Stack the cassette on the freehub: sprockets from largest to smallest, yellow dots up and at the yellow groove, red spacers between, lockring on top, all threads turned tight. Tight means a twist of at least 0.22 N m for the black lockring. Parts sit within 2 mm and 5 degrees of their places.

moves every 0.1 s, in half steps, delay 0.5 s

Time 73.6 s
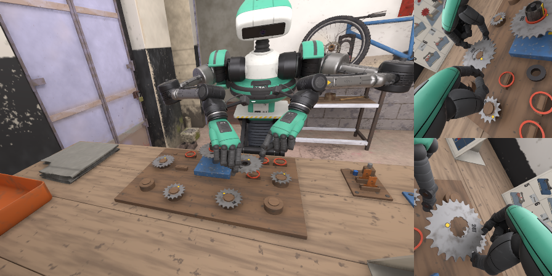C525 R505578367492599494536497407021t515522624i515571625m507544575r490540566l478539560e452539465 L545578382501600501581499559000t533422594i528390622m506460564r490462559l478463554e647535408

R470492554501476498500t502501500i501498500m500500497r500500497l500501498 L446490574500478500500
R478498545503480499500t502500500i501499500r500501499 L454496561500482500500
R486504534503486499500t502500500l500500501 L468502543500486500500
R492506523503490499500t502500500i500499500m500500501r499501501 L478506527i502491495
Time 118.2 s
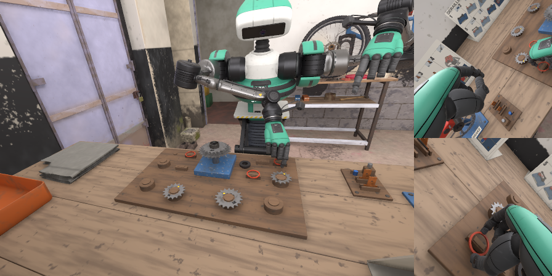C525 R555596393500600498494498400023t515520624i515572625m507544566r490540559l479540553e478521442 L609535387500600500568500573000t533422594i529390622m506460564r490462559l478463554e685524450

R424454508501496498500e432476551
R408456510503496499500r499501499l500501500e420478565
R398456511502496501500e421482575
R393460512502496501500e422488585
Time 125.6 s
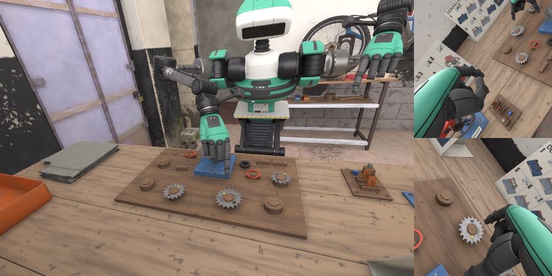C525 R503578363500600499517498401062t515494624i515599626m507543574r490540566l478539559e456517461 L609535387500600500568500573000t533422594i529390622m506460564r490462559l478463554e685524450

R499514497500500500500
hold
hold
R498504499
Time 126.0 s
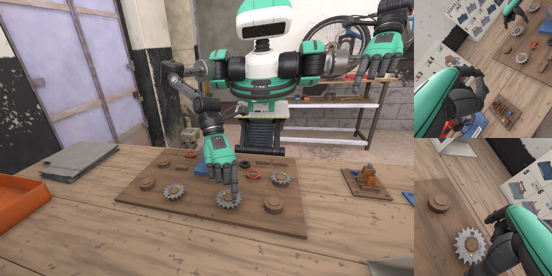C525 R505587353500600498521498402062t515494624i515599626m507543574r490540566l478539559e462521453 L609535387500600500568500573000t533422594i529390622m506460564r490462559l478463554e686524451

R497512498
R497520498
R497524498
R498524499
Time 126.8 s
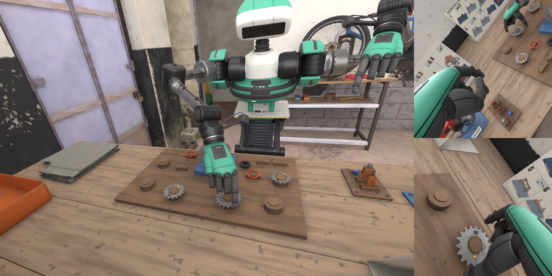C525 R504592352500600498521498402062t515494624i515599626m507543574r490540566l478539559e463524452 L609535387500600500568500573000t533422594i529390622m506460564r490462559l478463554e686524451

hold
hold
Rt500502500i500498500
Rt500508500i500492500
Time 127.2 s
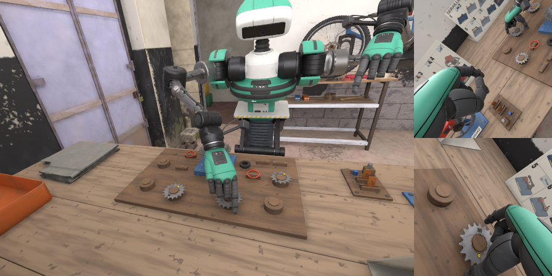C525 R504596352500600498521498402062t515494624i515599626m507543574r490540566l478539559e464526452 L609535387500600500568500573000t533422594i529390622m506460564r490462559l478463554e686524451

Rt500511500i500489500
Rt500503500i500498500
Ri500501500
Rt500503500i500496500r500500499
Rt500509501i501491501m500500497r500500497l501500498
Rt500512500i501489500
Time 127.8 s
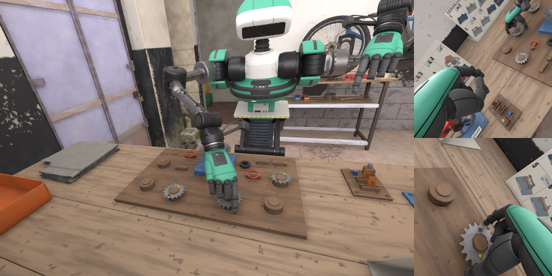C525 R504596352500600498521498402050t515502625i515591626m507543574r490540566l478539559e464526452 L609535387500600500568500573000t533422594i529390622m506460564r490462559l478463554e686524451

Rm500500497r500500497l501500497
Ri500489500m500500497r500500497
Rm500500497l501500498
Rm500500497r500500497l500500498
Rt501511501m500500497l500500498
R500498500
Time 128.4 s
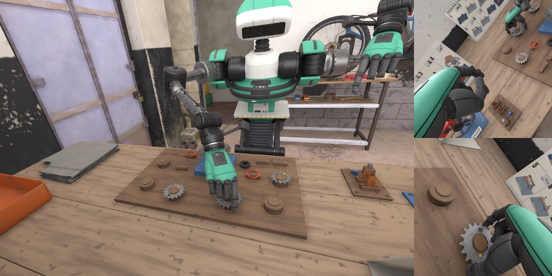C525 R504596352500600498521498402048t515503625i515590626m507543571r490540563l479539558e464526452 L609535387500600500568500573000t533422594i529390622m506460564r490462559l478463554e686524451

R500490500m500500497r500501497l500501498
R499480502
R499466509500504500500
R498456518500508500500m500501498r500501499l500501498e486468515
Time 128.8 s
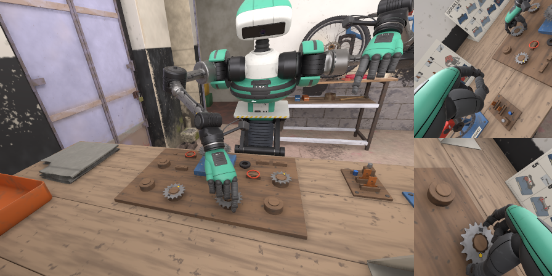C525 R504596352500600498521498402048t515503624i515590625m507543568r490540560l479540555e464526452 L609535387500600500568500573000t533422594i529390622m506460564r490462559l478463554e686524451

R496452533500516500500
R493452548500526500500
R492454561500534500500m500501500r500502499
R491454570500536500500
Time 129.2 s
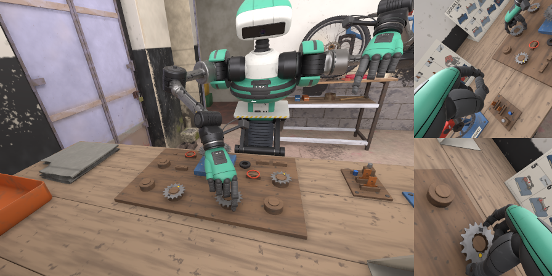C525 R504593352500600498520498402048t515503625i515590625m507543564r490540557l478541553e463525452 L609535387500600501568500573000t533422594i529390622m506460564r490462559l478463554e686524451

R489460573500538500500
R490464575502540501500e479466536
R490466575503540499500
R490468575503540499500
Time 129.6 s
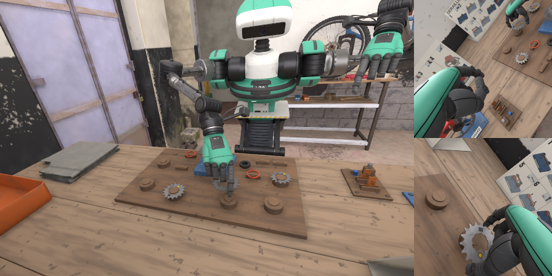C525 R503584360500600497507497400049t515503625i515590625m507544563r490541557l478541551e458517458 L609535387499600501568500573000t533422594i529390622m506460564r490462559l478463554e686524451

R489472573503540499500
R490478572502538501500
R491486566502534501500
R493494560502532501500
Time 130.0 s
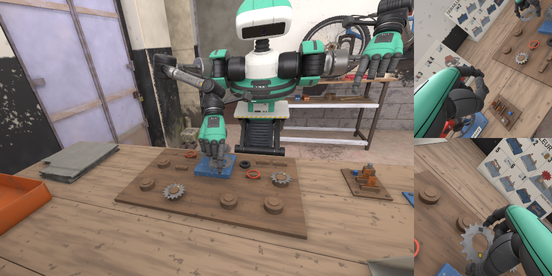C525 R501576374499600497480497402049t515503625i515590625m507545563r490543556l478541551e452511467 L609535387500600501568500573000t533422594i529390622m506460564r490462559l478463554e685524451

R493502548503526499500e495494511
R495510537503520499500e500496504
R497518524503514499500e500500500
R499520513e503504495
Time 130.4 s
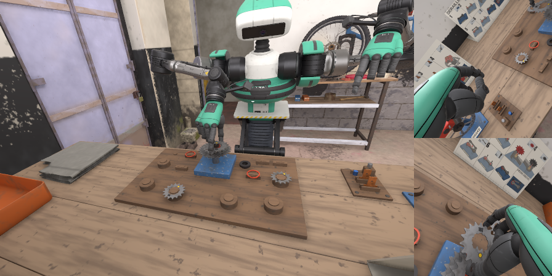C525 R499571389499600497454497411049t515503625i515590625m507545563r490543556l478541551e449508473 L609535387499600500568500573000t533422594i529390622m506460564r490462559l478463554e686524450

R500512504502502501500
Rt499510500i501489501
hold
hold
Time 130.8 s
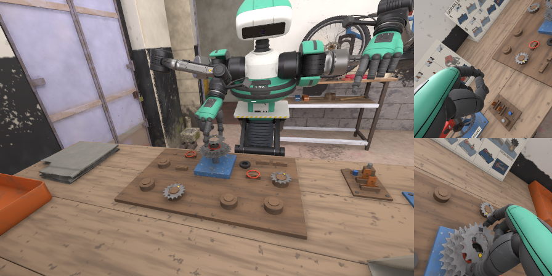C525 R498571398499600497440497420049t515503625i515590625m507545563r490543556l478541551e449508474 L609535387500600500568500573000t533422594i529390622m506460564r490462559l478463554e686524450

R500502500
R500504500503500499500
R502506501
R502506501t501511500
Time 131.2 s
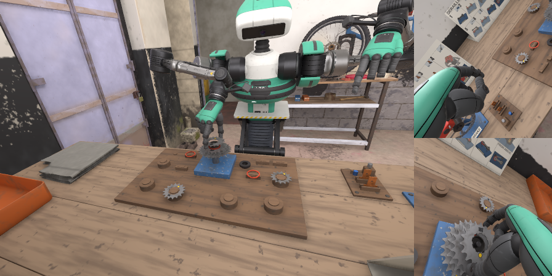C525 R497574399499600498438498421049t515503625i515590626m507545563r490543556l478541551e449508474 L609535387500600500568500573000t533422594i529390622m506460564r490462559l478463554e685524450

R501504503
R501502503
R499500502
R497500501
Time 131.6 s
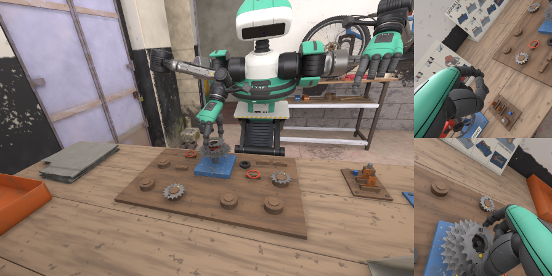C525 R497574399499600499438499421049t514503625i515590626m507545563r490543556l478541551e449508473 L609535387500600500568500573000t533422594i529390622m506460564r490462559l478463554e685524450

R497500498500502500500
R499500497
R502500497500500500500
R503500499500496500500
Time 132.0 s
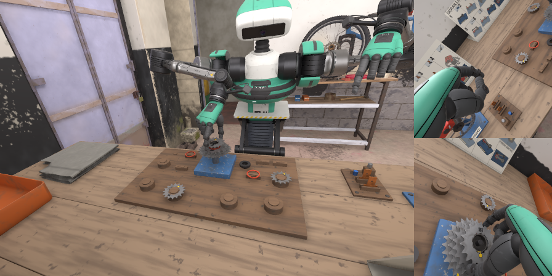C525 R498575400499600499438499421049t515503624i515590626m507545563r490543556l478541551e449509473 L609535387500600500568500573000t533422594i529390622m506460564r490462559l478463554e685524450

R502500501
R500500504t502511501i500490500
R498502503500502500500
R497502501500504500500
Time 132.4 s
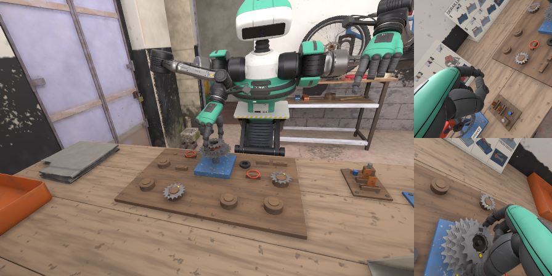C525 R497575399499600499437499422049t515503624i515590626m507545563r490543556l478541551e449509473 L609535387500600500568500573000t533422594i529390622m506460564r490462559l478463554e685524450

hold
R500500500500500500500
hold
R500500500
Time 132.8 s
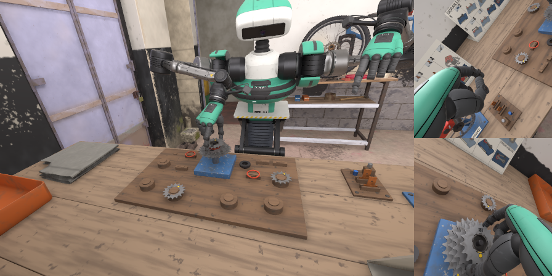C525 R498576400499600499439499421049t516503625i515590626m507545563r490543556l478541551e449509473 L609535387500600501568500573000t533422594i529390622m506460564r490462559l478463554e685524450

hold
hold
R500502500
Rt499509500i500493500
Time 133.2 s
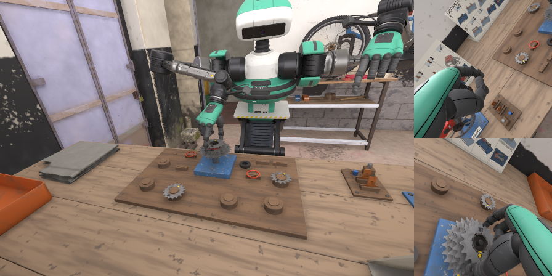C525 R498576399499600499438499422049t516503625i515589626m507545563r490543556l478541551e449509473 L609535387499600500568500573000t533422594i529390622m506460564r490462559l478463554e685524450

R500502500t500503500i500498500
Rt500499500i500501500
Rt500499500i500501500
Rt500498500i500502500
Rt500498500i500502500
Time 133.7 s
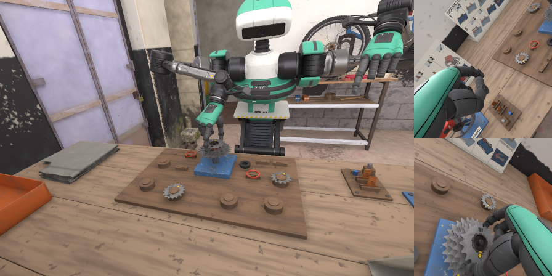C525 R498577399499600499438499422050t516503625i515589626m507545563r490543556l478541551e449509473 L609535387500600500568500573000t533422594i529390622m506460564r490462559l478463554e685524450

Rt500497500i500503500
Rt500498500i500503500m500499502r500499502l500499501
Rm500499506r500499504l500499504
Ri500502500l501498504
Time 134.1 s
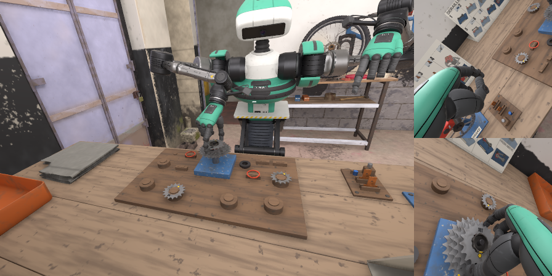C525 R498577399499600499438499422052t516501625i515591626m507545563r490543556l478541551e449509473 L609535387500600500568500573000t533422594i529390622m506460564r490462559l478463554e685524450

Rt499499500m500500506r500499506l501499505
Rm500500505r499500504l500500502
Rm500500505l500500502
Rr500500502l500500502
